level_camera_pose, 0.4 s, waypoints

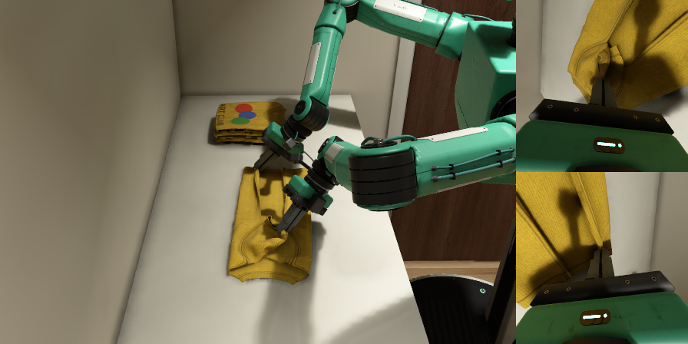R 0 831 1313, -64 77 4, -77 -64 5, 3. L 54 822 1026, -58 76 -29, 68 65 34, 3. Base. Camera 862, 0 54 84, 100 1 0
R500708578436577504423436505003 L513705506442576471568565534003 B500500500

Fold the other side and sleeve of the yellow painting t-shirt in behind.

R500708578440580503421440505034 L513705506445579474571561535038
